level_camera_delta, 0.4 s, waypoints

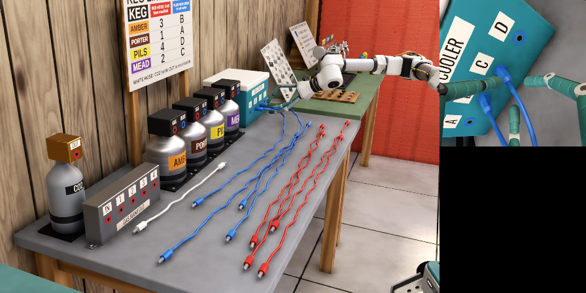R 229 580 1917, -79 52 33, 48 86 -20, 38, tips 0 -22 199, 20 12 200, -25 18 202. Base. Camera 643, 0 37 93, 100 0 0

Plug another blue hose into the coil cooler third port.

R563498461491512481493t500500500i499498499m506494498 B500500500
